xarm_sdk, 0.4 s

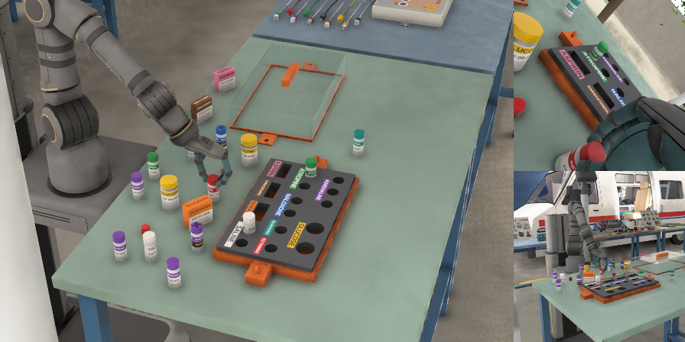R 401 -10 58, 0 0 -100, 98 17 0, 17, tips 13 24 104, 18 53 105, 3 53 106. Camera 1003 -1361 1120, -29 77 -58, 94 34 -1
arm.set_servo_cartesian([401.0, -10.4, 58.1, 180.0, 0.1, 100.0])
arm.set_gripper_position(177)
arm.move_thumb(13.5, 23.7, 104.2)
arm.move_index(18.1, 53.4, 105.3)
arm.move_middle(3.0, 52.7, 105.8)

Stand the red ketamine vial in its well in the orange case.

arm.set_servo_cartesian([416.8, -22.7, 124.6, 179.8, -0.3, 98.4])
arm.set_gripper_position(22)
arm.move_thumb(14.2, 36.4, 100.4)
arm.move_index(17.5, 45.7, 103.1)
arm.move_middle(3.5, 46.1, 103.5)
